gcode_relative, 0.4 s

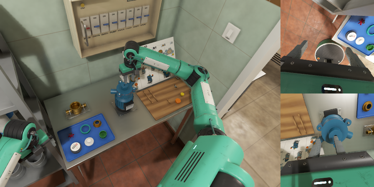R 597 -402 246, 1 0 -100, 35 94 0, 37. L 608 156 205, 0 0 -100, 0 -100 0, 110. Base. Camera 155 158 996, 34 -54 -77, -78 -62 9

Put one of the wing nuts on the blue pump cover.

T1 G91 G1 X-36.3 Y-80.1 Z-26.2 A0.0 B-0.1 C-1.3 S34.8
T2 G91 G1 X-0.3 Y-0.8 Z0.3
